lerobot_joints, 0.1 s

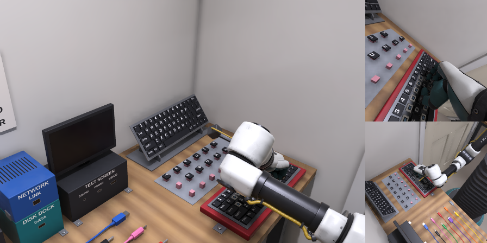R joints 8 13 91 -30 -100 89, 388 -432 823, -1 -9 -100, -10 -99 9, 13, tips 17 27 107, 17 67 108, 7 43 74, -10 40 66, -21 39 60. Torso joints 377. Base. Camera 202 226 1360, 47 -73 -49, -82 -56 5
{"j1.pos": 8.5, "j2.pos": 13.1, "j3.pos": 91.3, "j4.pos": -29.6, "j5.pos": -100.2, "j6.pos": 88.5, "grip.pos": 13, "thumb_x.pos": 17.4, "thumb_y.pos": 27.2, "thumb_z.pos": 106.5, "index_x.pos": 17.3, "index_y.pos": 66.9, "index_z.pos": 108.1, "middle_x.pos": 6.6, "middle_y.pos": 43.1, "middle_z.pos": 74.4, "ring_x.pos": -10.1, "ring_y.pos": 40.4, "ring_z.pos": 65.9, "little_x.pos": -21.4, "little_y.pos": 38.7, "little_z.pos": 59.6, "t1.pos": 377.2, "forward.pos": 0.0, "left.pos": 0.0, "turn_left.pos": 0.0}

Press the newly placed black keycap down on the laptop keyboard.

{"j1.pos": 8.4, "j2.pos": 13.0, "j3.pos": 90.6, "j4.pos": -29.6, "j5.pos": -99.6, "j6.pos": 88.9, "grip.pos": 13, "thumb_x.pos": 16.7, "thumb_y.pos": 27.5, "thumb_z.pos": 106.3, "index_x.pos": 17.3, "index_y.pos": 66.9, "index_z.pos": 108.1, "middle_x.pos": 6.6, "middle_y.pos": 43.1, "middle_z.pos": 73.7, "ring_x.pos": -10.1, "ring_y.pos": 40.4, "ring_z.pos": 65.9, "little_x.pos": -21.1, "little_y.pos": 38.8, "little_z.pos": 59.7, "t1.pos": 377.2, "forward.pos": 0.0, "left.pos": 0.0, "turn_left.pos": 0.0}
